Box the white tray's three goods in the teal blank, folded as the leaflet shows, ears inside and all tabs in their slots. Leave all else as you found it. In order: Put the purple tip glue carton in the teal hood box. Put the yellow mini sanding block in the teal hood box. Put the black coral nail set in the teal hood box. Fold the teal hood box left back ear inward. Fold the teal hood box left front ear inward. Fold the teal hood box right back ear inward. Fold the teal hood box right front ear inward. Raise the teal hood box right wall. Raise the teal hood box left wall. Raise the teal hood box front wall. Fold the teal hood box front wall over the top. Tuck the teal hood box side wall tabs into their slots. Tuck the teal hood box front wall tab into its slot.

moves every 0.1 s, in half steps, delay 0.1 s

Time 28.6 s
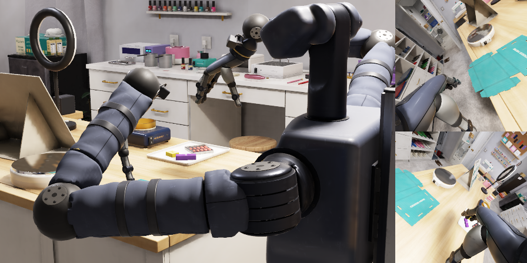C513 R514580671500600500414500550096t515488623i521606624m504606625r487607622l472604602e615544651 L453599573500600500586500449096t515512623i521394624m504394625r487393622l472396602e445593498

hold
R500494500 L500494500
R500482500e500484500 L500482500e500484500
R500468500e500466500 L500468500e500468500
R500454498e500456500 L500454500e500456500
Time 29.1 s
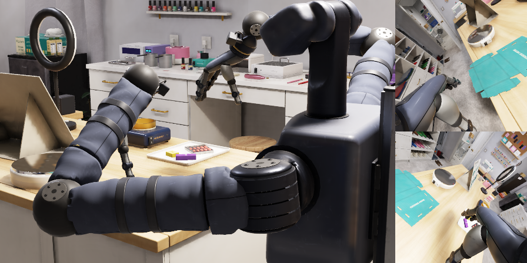C513 R514576671500600500414500550096t515488623i521606624m504606625r487607622l472604602e614541651 L453595573500600500586500449096t515512623i521394624m504394625r487393622l472396602e445589498

R500446498e498454498 L502446498e500450502
R500452500e500456498 L500452498e500456502
R500460500e500460500 L500460500e500460500
R500462500e500460500 L500462500e500460500
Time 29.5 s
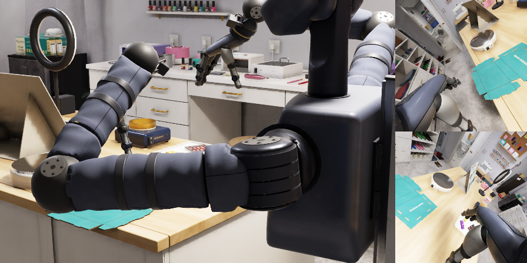C513 R514564671500600500414500550096t515488623i521606624m504606625r487607622l472604602e614531651 L453584573500600500586500449096t515512623i521394624m504394625r487393622l472396602e445579498

R500462500e500460500 L500462500e500460500
R500462500e500462500 L500462500e500462500
R500468500e502466502 L500470500e500468498
R500482500e502476504 L500484500e500478496
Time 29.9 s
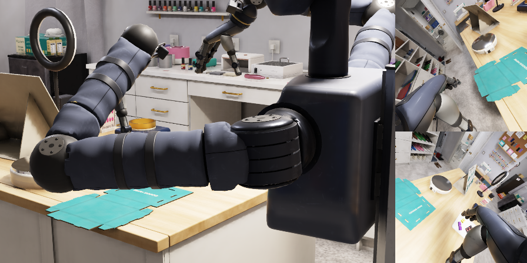C513 R514557671500600500414500550096t515488623i521606624m504606625r487607622l472604602e614523651 L453576573500600500586500449096t515512623i521394624m504394625r487393622l472396602e445571498

hold
L500500500
R500500500
hold
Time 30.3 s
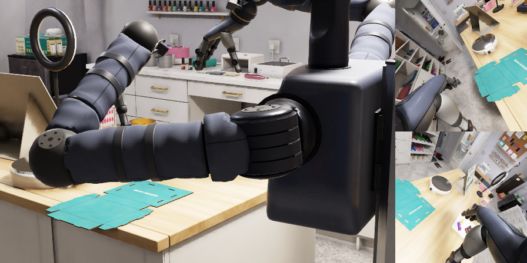C513 R514557671500600500414500550096t515488623i521606624m504606625r487607622l472604602e614522651 L453576573500600500586500449096t515512623i521394624m504394625r487393622l472396602e445570498

hold
B500500498
B500500492
B500500484
B500500477
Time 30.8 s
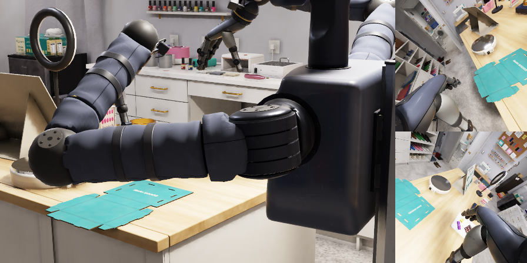C513 R518557673500600500415500553096t515488623i521606624m504606625r487607622l472604602e617521650 L454576577500600500585500447096t515512623i521394624m504394625r487393622l472396602e444570501

R504500500 B500500470
B500500463
L502498502 B500500456
R502500500 B500500451
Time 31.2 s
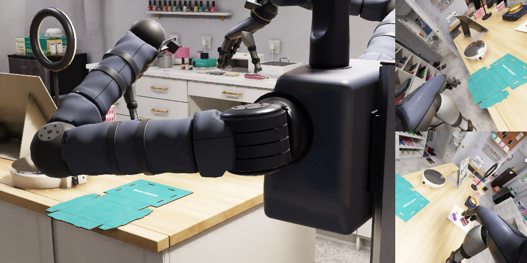C513 R533557677500600500421500561096t515488623i521606624m504606625r487607622l472604602e630522644 L460576588500600500579500438096t515512623i521394624m504394625r487393622l472396602e442570515

B500500445
B500500440
R502498500 B500500435
B500500431
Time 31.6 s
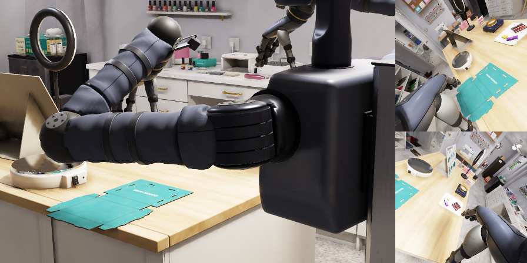C513 R565557681500600500435500576096t515488623i521606624m504606625r487607622l472604602e650522632 L474576610500600500564500423096t515512623i521394624m504394625r487393622l472396602e442570538

B500500427
L502500500 B500500424
B500500421
B500500419
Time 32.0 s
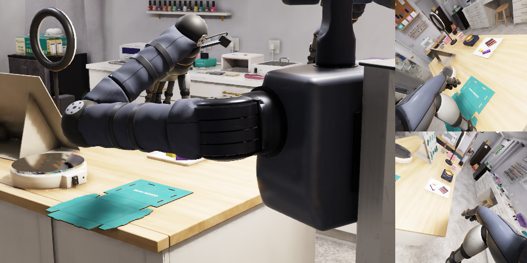C513 R601557679500600500455500589096t515488623i521606624m504606625r487607622l472604602e672522611 L496576630500600500545500410096t515512623i521394624m504394625r487393622l472396602e447570568

B500500417
R502500498 B500500417
B500500417
B500500417
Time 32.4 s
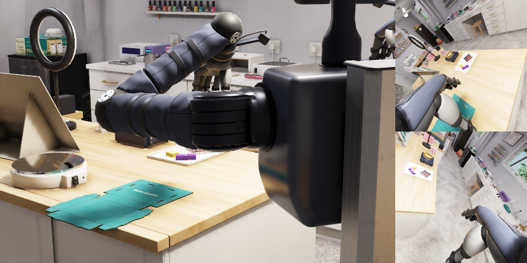C513 R638557666500600500479500598096t515488623i521606624m504606625r487607622l472604602e689522582 L524576646500600500521500402096t515512623i521394624m504394625r487393622l472396602e461570597

B500500418
B500500420
B500500423
R498498500 B500500426
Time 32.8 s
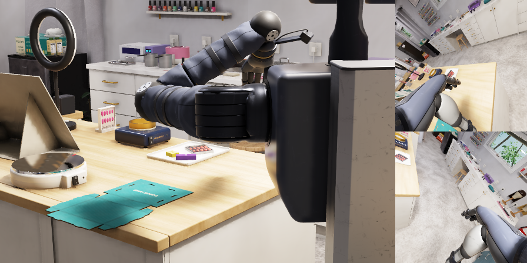C513 R669557646500600500503500600096t515488623i521606624m504606625r487607622l472604602e699522552 L554576653500600500497500400096t515512623i521394624m504394625r487393622l472396602e481570622

B500500430
B500500434
R498500500 B500500439
L498500500 B500500444
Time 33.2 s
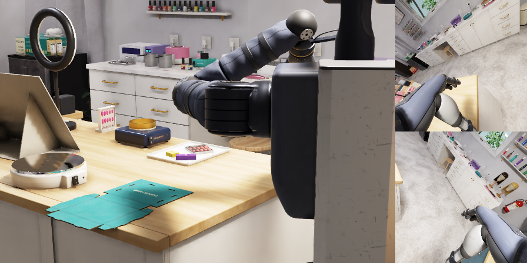C513 R690557624500600500523500597096t515488623i521606624m504606625r487607622l472604602e701522525 L578576654500600500477500403096t515512623i521394624m504394625r487393622l472396602e502570638

B500500450
B500500456
R498500502 B500500463
B500500469
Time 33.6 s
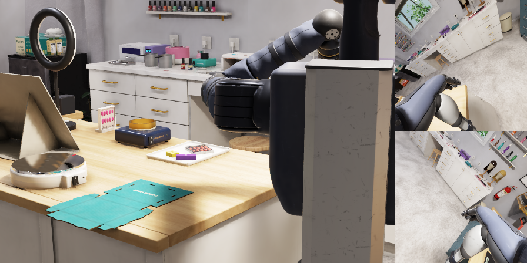C513 R701557608500600500535500594096t515488623i521606624m504606625r487607622l472604602e699522507 L594576652500600500465500406096t515512623i521394624m504394625r487393622l472396602e517570647

B500500476
R498498502 L496500500 B500500483
B500500491
B502500497
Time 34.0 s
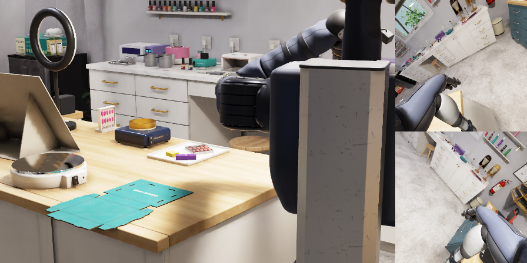C513 R704557602500600500539500592096t515488623i521606624m504606625r487607622l472604602e697522500 L599576651500600500461500408096t515512623i521394624m504394625r487393622l472396602e524570649

L498500502 B512500500
B526500501
B540500501
B550500500
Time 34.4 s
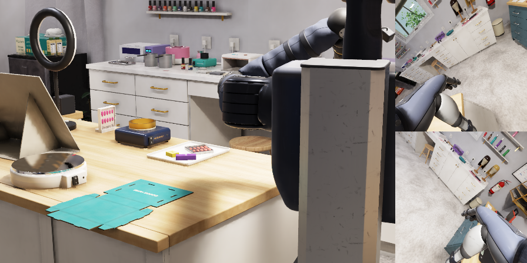C513 R709557614500600500539500592096t515488623i521606624m504606625r487607622l472604602e701522510 L604576663500600500461500408096t515512623i521394624m504394625r487393622l472396602e527570659

B556500500
B557500500
R498498498 B554500500
B546500500
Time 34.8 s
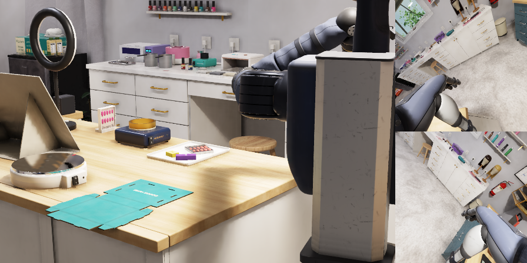C513 R719557637500600500539500592096t515488623i521606624m504606625r487607622l472604602e711522532 L614577686500600500461500408096t515512623i521394624m504394625r487393622l472396602e537570681

B534500500
B519500500
B506500502
B500500507
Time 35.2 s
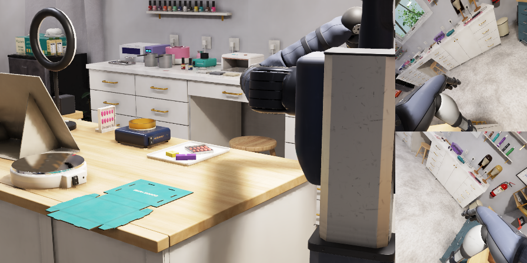C513 R722557645500600499539501592096t515488623i521606624m504606625r487607622l472604602e715521542 L617577693500600499461499408096t515512623i521394624m504394625r487393622l472396602e541570690

B499500514
B499500522
R500504508 B500500530
L498502504 B500500537
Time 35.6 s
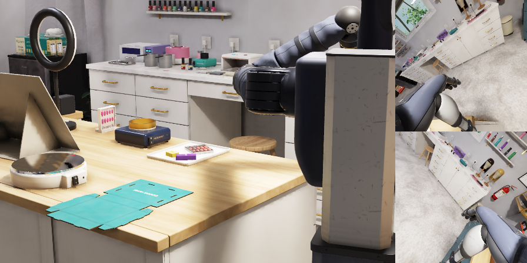C513 R715557654500600500532500595096t515488623i521606624m504606625r487607622l472604602e716522549 L607577694500600500468500405096t515512623i521394624m504394625r487393622l472396602e533570687

R496498500 B500500544
R496496498 B500500551
R498498500 B500500557
L498500502 B500500562
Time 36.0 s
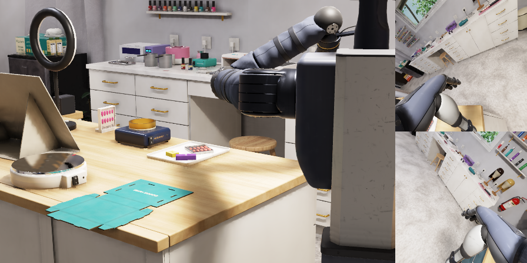C513 R702557670500600500519500598096t515488623i521606624m504606625r487607622l472604602e718521569 L590576695500600500481500402096t515512623i521394624m504394625r487393622l472396602e516570677

B500500566
B500500571
R498498500 B500500575
B500500578
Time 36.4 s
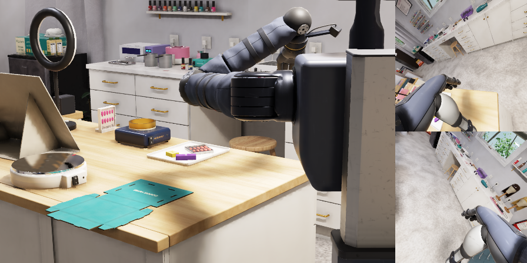C513 R678557693500600500497500600096t515488623i521606624m504606625r487607622l472604602e715521597 L563576693500600500503500400096t515512623i521394624m504394625r487393622l472396602e494570659

B500500580
B500500582
B500500582
B500500582
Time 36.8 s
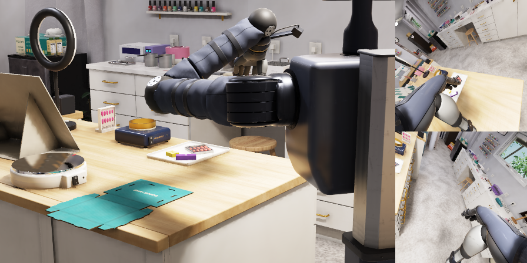C513 R645557711500600500473500596096t515488623i521606624m504606625r487607622l472604602e704521628 L533576683500600500527500404096t515512623i521394624m504394625r487393622l472396602e475570634

B500500582
B500500581
B500500579
B500500576
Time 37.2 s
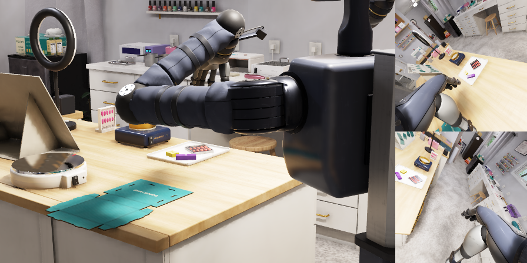C513 R608557721500600500450500586096t515488623i521606624m504606625r487607622l472604602e686521654 L507576666500600500550500413096t515512623i521394624m504394625r487393622l472396602e463570604

B500500572
B500500567
B500500563
B500500558
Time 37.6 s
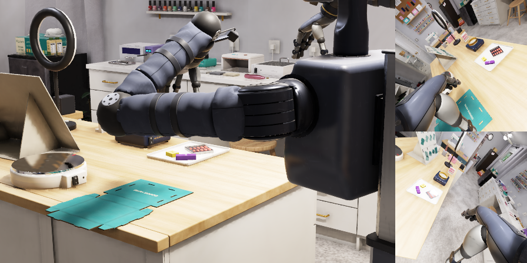C513 R573557722500600500431500573096t515488623i521606624m504606625r487607622l472604602e666521673 L487576645500600500569500427096t515512623i521394624m504394625r487393622l472396602e459570577

B500500551
R502500498 B500500544
B500500538
B500500531
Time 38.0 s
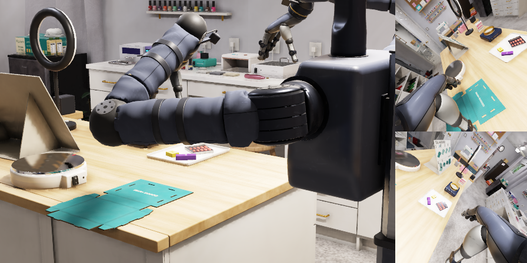C513 R553557718500600500422500563096t515488623i521606624m504606625r487607622l472604602e651521683 L478576631500600500577500437096t515512623i521394624m504394625r487393622l472396602e459570559

R502500502 L502500502 B500500523
B500500515
R504500500 L502500502 B500500508
hold
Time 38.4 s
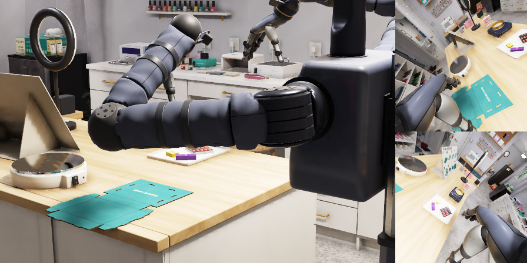C513 R548557717500600500420500560096t515488623i521606624m504606625r487607622l472604602e645521686 L476576627500600500580500440096t515512623i521394624m504394625r487393622l472396602e460570553

hold
hold
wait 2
Lt500504499i500495498m500498499
Lt498512494i500491495m500491495r500495497l500498499
